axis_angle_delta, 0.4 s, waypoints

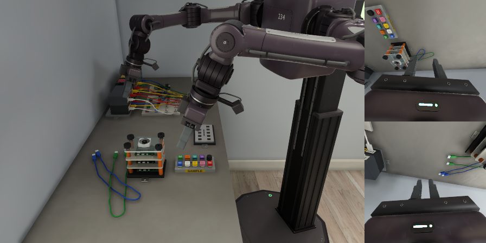R 676 -196 201, 38 3 -92, -7 100 0, 18. L 556 294 248, 33 -17 -93, 47 88 1, 40. Base. Camera 711 913 640, -21 -86 -47, -97 25 -3

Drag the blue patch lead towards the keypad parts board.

right position: 0.0 -0.1 0.0; rotation: -0.58 -0.56 -0.59 0.1
left position: 0.0 -0.1 0.1; rotation: -0.85 0.26 -0.46 0.3
base: 3.0 10.1 1.8
